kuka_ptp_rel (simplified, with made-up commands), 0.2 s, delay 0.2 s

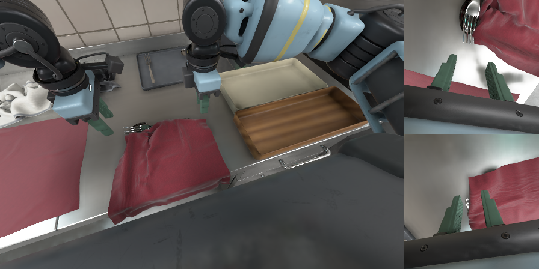R joints 122 31 -83 106 94 -97 -13, 475 -109 84, 0 1 -100, -100 2 0, 30. L joints 138 36 -101 109 -78 84 -18, 478 142 92, 4 0 -100, -100 -1 -4, 46. Torso joints 381. Base. Head -17 57. Camera 190 -21 389, 52 -16 -84, -29 -96 0

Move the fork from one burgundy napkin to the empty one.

R: PTP_REL {A1 -1.14, A2 -0.20, A3 -0.70, A4 0.66, A5 -1.33, A6 0.92, A7 2.17}
R: GRIP(37.6)
L: PTP_REL {A1 -0.83, A2 -0.50, A3 -0.66, A4 0.58, A5 -2.76, A6 -1.58, A7 1.35}
L: GRIP(41.8)
